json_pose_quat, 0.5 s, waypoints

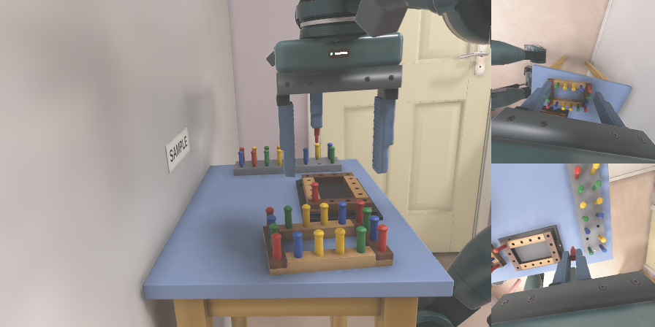R 373 -223 861, 0 -1 -100, 0 -100 1, 11. L 399 168 891, 0 1 -100, 100 0 0, 80. Base. Camera 456 524 1001, 9 -95 -29, -99 -7 -7
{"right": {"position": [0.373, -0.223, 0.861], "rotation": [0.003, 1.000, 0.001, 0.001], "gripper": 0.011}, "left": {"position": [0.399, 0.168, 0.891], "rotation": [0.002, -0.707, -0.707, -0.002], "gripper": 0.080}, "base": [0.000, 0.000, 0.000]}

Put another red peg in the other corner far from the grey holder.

{"right": {"position": [0.331, -0.063, 0.841], "rotation": [0.000, 1.000, 0.001, -0.001], "gripper": 0.000}, "left": {"rotation": [0.003, -0.707, -0.707, -0.001]}}
